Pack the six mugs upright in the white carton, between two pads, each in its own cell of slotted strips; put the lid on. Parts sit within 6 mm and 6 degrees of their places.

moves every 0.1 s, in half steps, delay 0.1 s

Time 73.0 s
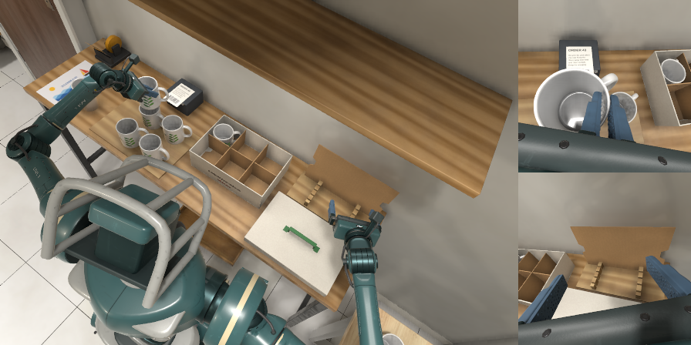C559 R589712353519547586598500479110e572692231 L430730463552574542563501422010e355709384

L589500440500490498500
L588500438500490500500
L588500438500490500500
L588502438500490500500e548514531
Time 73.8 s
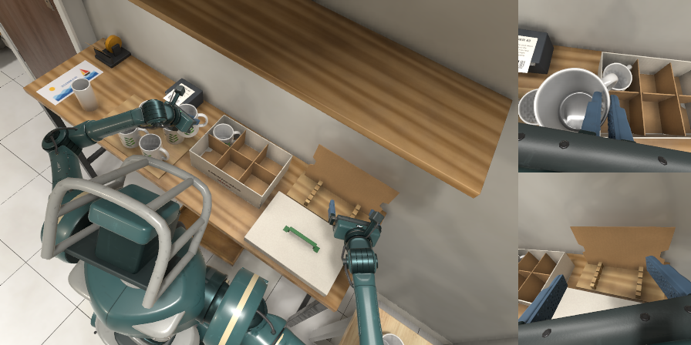C559 R589712353519547586598500479110e572692231 L469731436544574550575500434010e373716394

L580500446500490500500
L561500458500492500500
L539498472
L518500486500498500500
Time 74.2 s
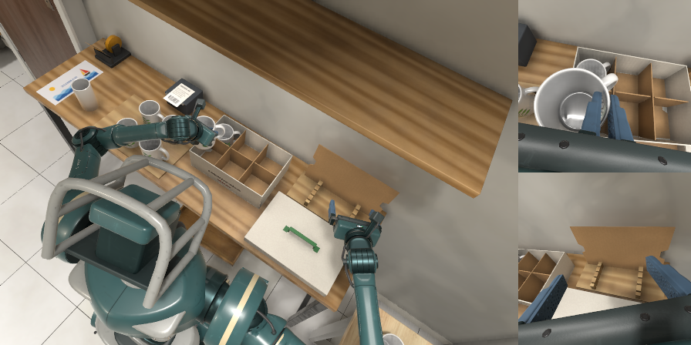C559 R589712353519547586598500479110e572692231 L484731426540574553579501439010e390719400

L505498495
hold
hold
L503518503502500502500
L507542506
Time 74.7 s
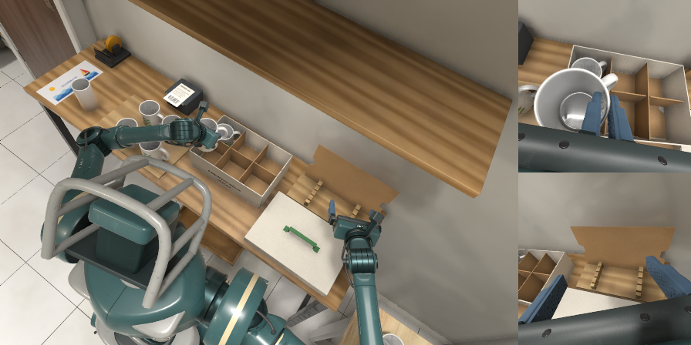C559 R589712353519547586598500479110e572692231 L485731425540574553580500439010e393720400

L507560504502500502500
L502566500
L495568497
L488566497
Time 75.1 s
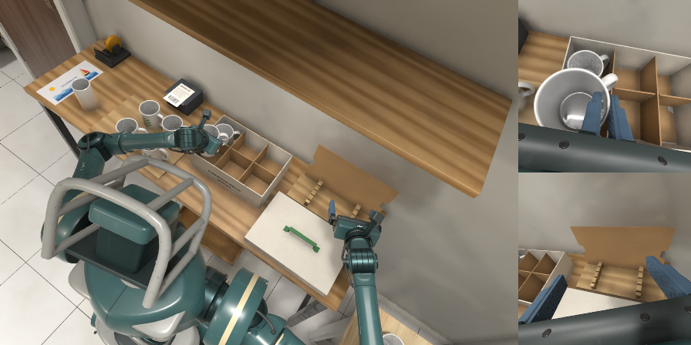C559 R589712353519547586598500479110e572692231 L487745425539575554580502440010e392726397

L490568498e481520485
L495568497e487520487
L498556498
L498542500
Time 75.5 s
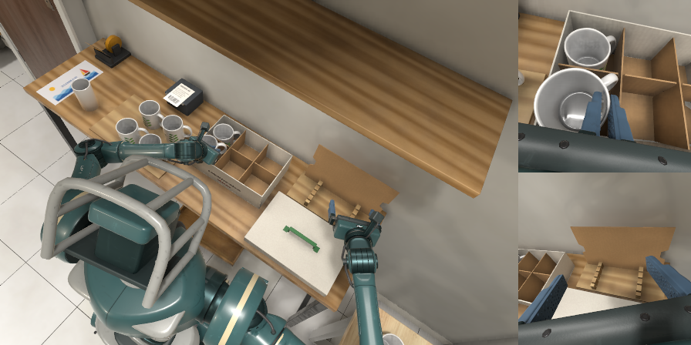C559 R589712353519547586598500479110e572692231 L485759425539574554580502440010e389730395

L498528500
L498518498
L500508498
L500502500
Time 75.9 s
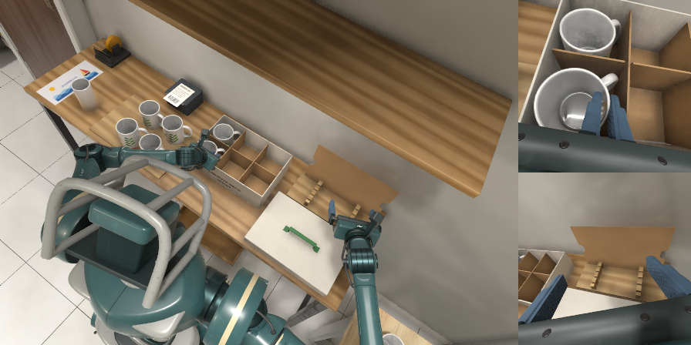C559 R589712353519547586598500479110e572692231 L485766425539574554580502440010e388733393

hold
hold
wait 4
L498500502500500500510
L498500502500500500507
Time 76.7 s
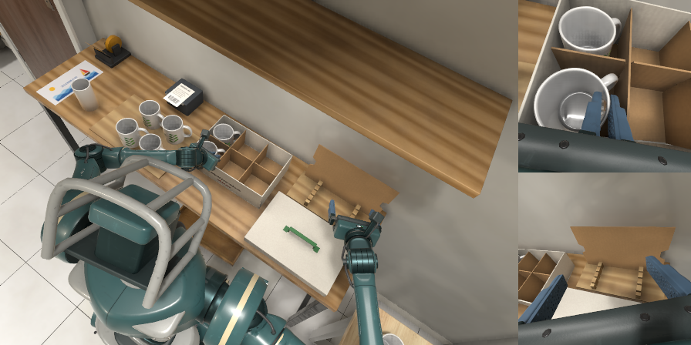C559 R589712353519547586598500479110e572692231 L485766425539575554580501440011e388733393

hold
hold
hold
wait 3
L502500498
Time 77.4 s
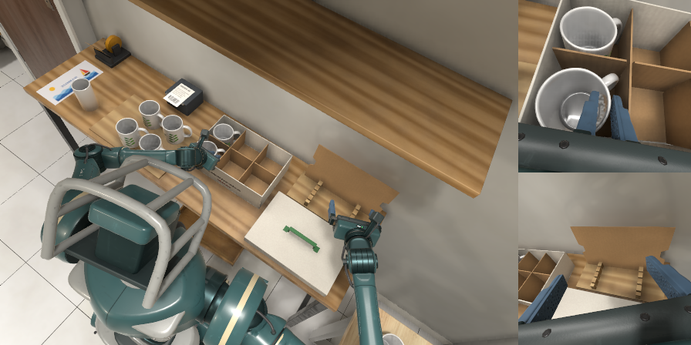C559 R589712353519547586598500479110e572692231 L485766425539575554580502440017e388733393

hold
hold
hold
L500480500
L500456500
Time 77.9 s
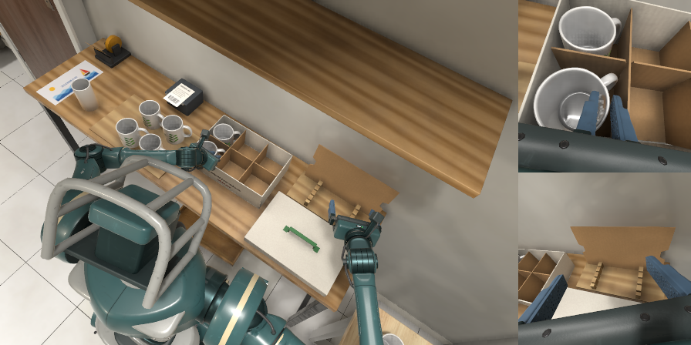C559 R589712353519547586598500479110e572692231 L485766425539575554580502440017e388733393

L496430501
L485418503
L454432506500504500500
L424452508500508500500
